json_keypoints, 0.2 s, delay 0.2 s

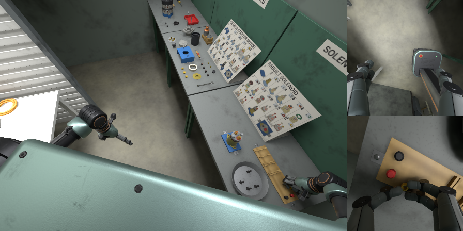R 320 -568 812, 1 2 -100, 50 86 2, 5, tips 0 -14 130, 12 11 131, -12 6 129. L 293 358 980, 0 0 -100, 0 -100 0, 126, tips 0 75 145, 12 -74 147, -12 -74 147. Base. Camera 117 16 1660, 49 12 -86, 25 -97 0
{"right": {"points": [319.0, -570.3, 932.0, 314.1, -579.0, 811.8, 326.6, -557.4, 812.3], "thumb": [0.0, -13.5, 129.6], "index": [11.5, 11.3, 131.1], "middle": [-11.5, 5.7, 129.5]}, "left": {"points": [293.1, 358.1, 1099.6, 293.4, 285.3, 979.4, 293.1, 431.4, 979.7], "thumb": [0.0, 75.1, 145.4], "index": [11.5, -74.1, 146.5], "middle": [-11.5, -74.1, 146.5]}, "base": [0.0, 0.0, 0.000]}

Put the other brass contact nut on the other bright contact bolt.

{"right": {"points": [354.3, -511.2, 962.9, 350.9, -519.2, 842.8, 358.6, -500.7, 843.1], "thumb": [0.0, -10.5, 128.1], "index": [11.5, 7.2, 129.6], "middle": [-11.5, 5.5, 129.5]}, "left": {"points": [292.8, 358.1, 1099.7, 293.2, 285.3, 979.5, 292.9, 431.4, 979.8]}, "base": [-0.1, 0.0, 0.000]}
